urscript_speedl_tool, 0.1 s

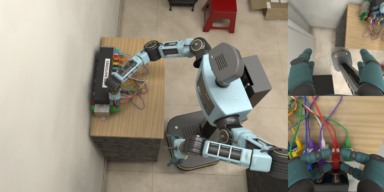R -187 1539 646, -3 100 0, -4 0 -100, 15, tips 19 -16 109, 19 16 109, -19 16 109, -19 -16 110. L 117 1282 282, -33 93 14, -1 -15 99, 112, tips 19 66 131, 19 -66 131, -19 -66 131, -19 66 131. Base. Camera 2435, -1 92 40, 100 1 0

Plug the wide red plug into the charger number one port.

speedl(in_tool([0.164, -0.007, -0.140, 0.00, 0.08, 0.00]), a=5) # right
rq_move(220) # right
set_thumb([0.000, 0.000, 0.000]) # right
set_index([0.000, 0.000, 0.000]) # right
set_middle([0.000, 0.000, 0.000]) # right
set_ring([0.000, 0.000, 0.000]) # right
speedl(in_tool([-0.003, 0.001, -0.002, 0.00, 0.00, 0.00]), a=5) # left
rq_move(0) # left
set_thumb([0.000, 0.000, 0.000]) # left
set_index([0.000, 0.000, 0.000]) # left
set_middle([0.000, 0.000, 0.000]) # left
set_ring([0.000, 0.000, 0.000]) # left
set_base([0.000, 0.000, 0.00])
